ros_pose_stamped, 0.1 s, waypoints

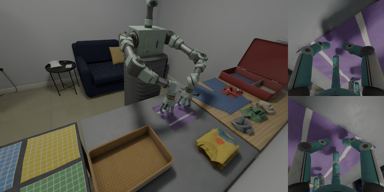R 514 -96 836, 0 0 -100, -100 2 0, 37, tips 0 -26 146, 23 13 146, -23 13 146. L 515 92 835, 0 0 -100, 100 -2 0, 36, tips 0 26 146, 22 -12 147, -23 -13 146. Base. Camera 947 -645 1492, -64 47 -61, 54 84 8
right_pose: {position: {x: 0.5139, y: -0.0961, z: 0.8356}, orientation: {x: -0.700, y: 0.714, z: 0.000, w: 0.001}}
right_gripper: {position: 0.0366}
right_thumb: {thumb_x: 0.0000, thumb_y: -0.0258, thumb_z: 0.1463}
right_index: {index_x: 0.0229, index_y: 0.0133, index_z: 0.1463}
right_middle: {middle_x: -0.0231, middle_y: 0.0134, middle_z: 0.1465}
left_pose: {position: {x: 0.5154, y: 0.0920, z: 0.8352}, orientation: {x: -0.713, y: -0.701, z: -0.001, w: 0.002}}
left_gripper: {position: 0.0360}
left_thumb: {thumb_x: 0.0000, thumb_y: 0.0263, thumb_z: 0.1462}
left_index: {index_x: 0.0223, index_y: -0.0124, index_z: 0.1470}
left_middle: {middle_x: -0.0226, middle_y: -0.0133, middle_z: 0.1462}
base: {forward: 0.0000, left: 0.0000, turn_left: 0.000}

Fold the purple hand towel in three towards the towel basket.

right_pose: {position: {x: 0.5163, y: -0.0960, z: 0.8245}, orientation: {x: -0.700, y: 0.714, z: -0.001, w: 0.002}}
right_gripper: {position: 0.0373}
right_index: {index_x: 0.0232, index_y: 0.0137, index_z: 0.1469}
right_middle: {middle_x: -0.0238, middle_y: 0.0140, middle_z: 0.1469}
left_pose: {position: {x: 0.5143, y: 0.0909, z: 0.8237}, orientation: {x: -0.713, y: -0.701, z: -0.002, w: -0.001}}
left_gripper: {position: 0.0359}
left_index: {index_x: 0.0223, index_y: -0.0123, index_z: 0.1471}
left_middle: {middle_x: -0.0231, middle_y: -0.0132, middle_z: 0.1463}
base: {forward: 0.0000, left: -0.0005, turn_left: 0.000}
